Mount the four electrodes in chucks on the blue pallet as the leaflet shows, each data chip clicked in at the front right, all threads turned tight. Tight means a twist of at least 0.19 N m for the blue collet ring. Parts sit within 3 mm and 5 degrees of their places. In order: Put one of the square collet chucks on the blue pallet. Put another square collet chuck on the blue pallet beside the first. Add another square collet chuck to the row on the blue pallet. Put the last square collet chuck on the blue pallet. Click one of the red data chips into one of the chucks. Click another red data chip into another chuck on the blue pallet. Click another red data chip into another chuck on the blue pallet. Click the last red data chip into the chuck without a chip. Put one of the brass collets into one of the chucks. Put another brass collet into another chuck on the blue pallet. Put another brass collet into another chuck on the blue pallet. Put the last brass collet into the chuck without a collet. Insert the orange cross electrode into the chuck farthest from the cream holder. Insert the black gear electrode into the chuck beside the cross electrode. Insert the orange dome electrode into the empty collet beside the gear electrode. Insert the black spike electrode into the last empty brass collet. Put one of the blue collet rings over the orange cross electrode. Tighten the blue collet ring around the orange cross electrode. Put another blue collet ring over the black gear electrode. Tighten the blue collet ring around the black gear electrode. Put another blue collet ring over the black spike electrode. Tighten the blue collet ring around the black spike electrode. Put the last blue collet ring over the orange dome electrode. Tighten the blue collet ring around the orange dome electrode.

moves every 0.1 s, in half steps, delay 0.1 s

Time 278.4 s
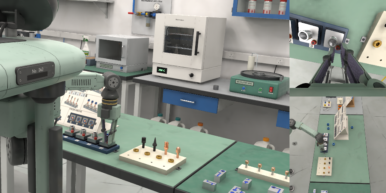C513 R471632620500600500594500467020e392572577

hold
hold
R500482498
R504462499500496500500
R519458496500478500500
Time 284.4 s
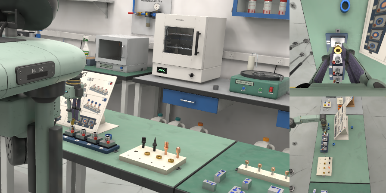C513 R428621655500600500555500584021e388570575

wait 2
R500500500
R500504500
R500508500
R500510500
R500510500
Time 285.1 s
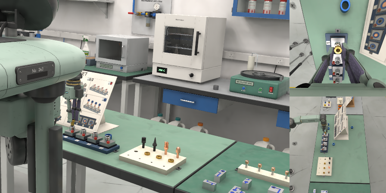C513 R428622655500600500555500584021e388570575

R500510500
R500510500
R500512500
R500512500
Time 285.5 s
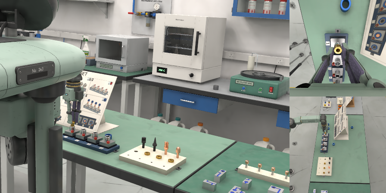C513 R428624655500600500555500584021e388571575

R500510500
R498510500
R498508500500500500512
R500504500
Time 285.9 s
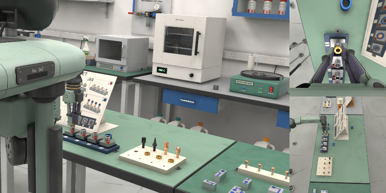C513 R428626655500600500555500584021e387572575

hold
hold
hold
hold
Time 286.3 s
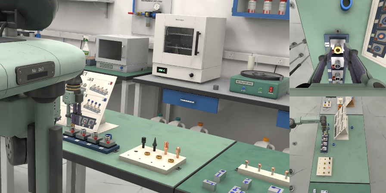C513 R428627655500600500555500584033e387573575

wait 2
R500478500
R504458497
R524454485
R546468472
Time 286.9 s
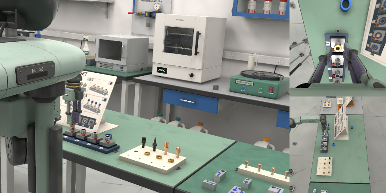C513 R428623655500600500555500584033e388570575

R570484461
R585496451
R594502446
R596504446e519500509
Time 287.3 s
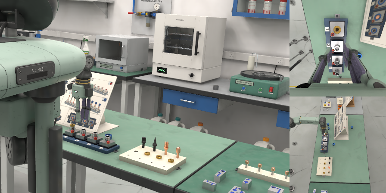C513 R442618647500600500555500584033e389567574

R598506444e525500511
R594508444
R596506444
R594504446
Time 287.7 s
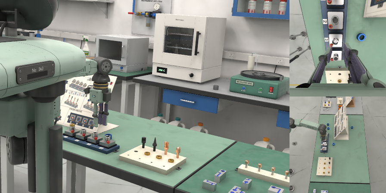C513 R465620633500600500555500584033e397565577

R594506446
R596506444
R592506445
R594504444
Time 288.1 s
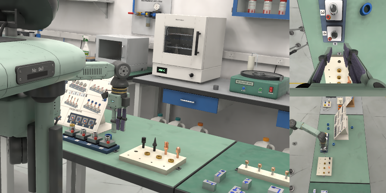C513 R485621622500600500555500584033e407564579

R590504447
R583508452
R572524459
R559540465
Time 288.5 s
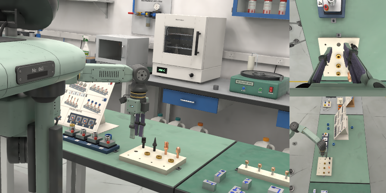C513 R502622612500600500555500584033e417563581

R544550473
R531550482
R517544490
R506532499
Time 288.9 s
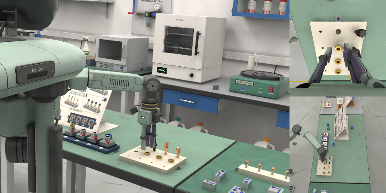C513 R513633605500600500555500584033e426568583

R500518500
hold
hold
hold
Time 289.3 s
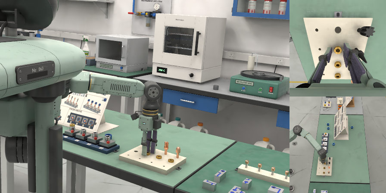C513 R513636605500600500555500584033e425569583

R500500500500502500479
hold
R500500500500500500500
hold
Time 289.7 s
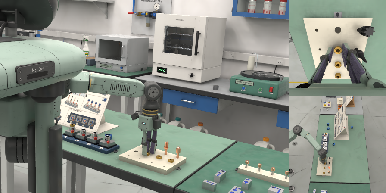C513 R513636605500600500556500583024e425569583

hold
hold
hold
hold
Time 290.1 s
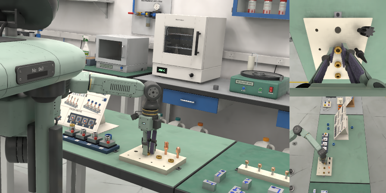C513 R513636605500600500555500583021e425569583

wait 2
R500476500
R498454500e499486496
R485446508
R467454518
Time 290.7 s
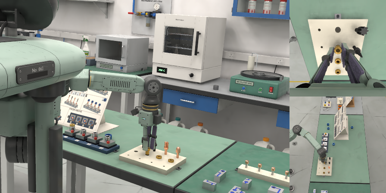C513 R512630605500600500555500583021e425567582

R443466533
R422476544
R408482553
R406480554
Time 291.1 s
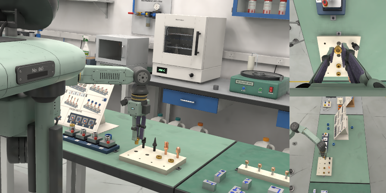C513 R496623615501600500555500583021e412564580

R406480554
R404480554
R404484556
R402484556
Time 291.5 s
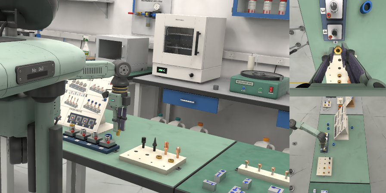C513 R476619627501600500555500583021e400563577

R402486556
R402486556
R406490552
R411494551
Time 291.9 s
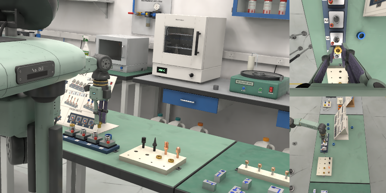C513 R458616637501600499555500583021e394564575

R426506545
R441518535
R465526520
R485526508
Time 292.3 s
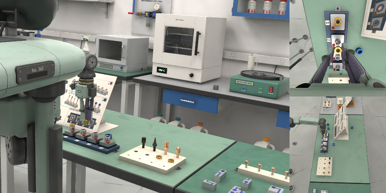C513 R442619646500600499555500583021e388567574

R496516501
R500506500
hold
hold
hold
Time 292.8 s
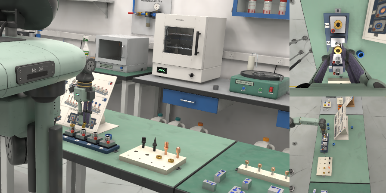C513 R442621646500600500555500583021e388568574

hold
R500500500
R500502500
R500506500
R500510500
R500510500
R500510500
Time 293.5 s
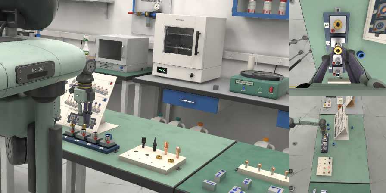C513 R442623646500600500555500583021e388568574

R500510500
R500510500e496514501
R500510500e498512502
R500510500
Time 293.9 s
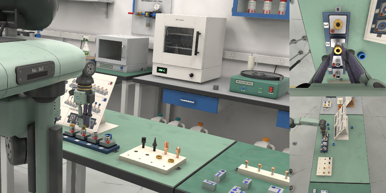C513 R442625646500600500555500583021e387570574

R500510500
R500510500500500500512
hold
hold
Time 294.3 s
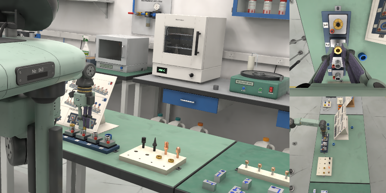C513 R442627646500600500555500583024e387571574

R500500500
hold
hold
R500478500
R504458497
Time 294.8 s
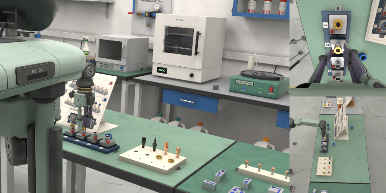C513 R442627646500600500555500583033e387571575

R526456485
R548468472
R574482457
R587494449
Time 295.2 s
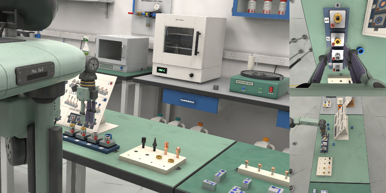C513 R449618642500600500555500583033e390566574

R598498444
R596500446
R596502444
R598502442
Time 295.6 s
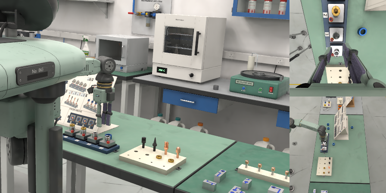C513 R467618632500600500555500583033e396564576

R598500442
R598500442
R598502444
R598502442
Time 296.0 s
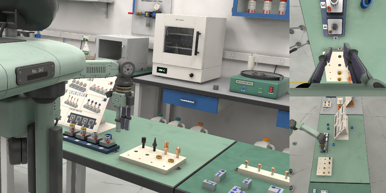C513 R487618619500600500555500583033e407562578

R594500446e565504510
R594500446
R583504452
R568512460
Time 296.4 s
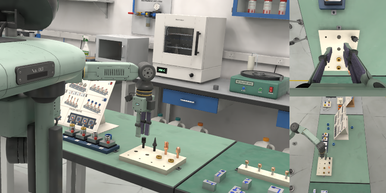C513 R508618607500600500555500583033e422562580

R554532469
R546554472
R537564479
R528560484
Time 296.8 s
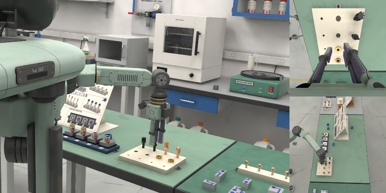C513 R521625600500600500555500583033e432564581

R513548492
R504534499
R500518500
hold
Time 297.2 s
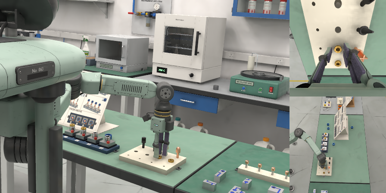C513 R525636598500600500555500583033e436569582

hold
hold
R500498500500500500479
hold
hold
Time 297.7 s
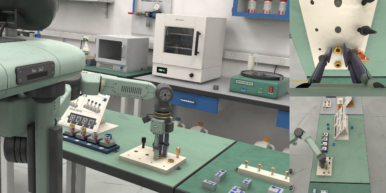C513 R525636598500600500555500583030e436569583

hold
hold
hold
hold
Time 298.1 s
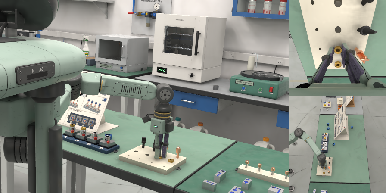C513 R525636598500600500555500583021e436569583

hold
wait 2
R500478500
R498456502
R487448508
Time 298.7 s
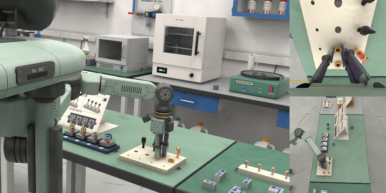C513 R525633598500600500555500583021e435567582

R470456516
R446466531
R426476543
R413482549
